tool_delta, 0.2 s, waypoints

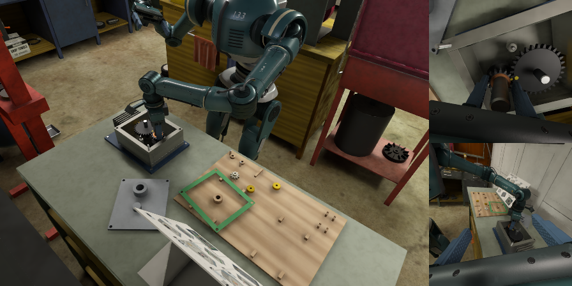R -222 453 1121, 41 25 -87, -77 -41 -48, 110. L -188 706 802, 0 100 0, -34 0 94, 43. Base. Camera 800, 2 69 73, 100 -3 0

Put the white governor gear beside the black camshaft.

L500500488500501500507
